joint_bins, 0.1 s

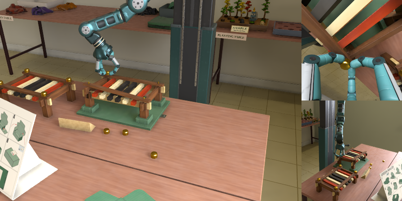R joints 59 36 36 6 -111 11, 297 -336 867, -1 -1 -100, 36 -93 1, 16, tips 0 -28 138, 5 3 132, -13 8 137. Torso joints 834. Base. Camera 1512 388 1466, -82 -32 -47, -36 93 0

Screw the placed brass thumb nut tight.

128 129 126 128 129 128 2 128 128 128 128 128 128 128 128 128 128 128 128 128
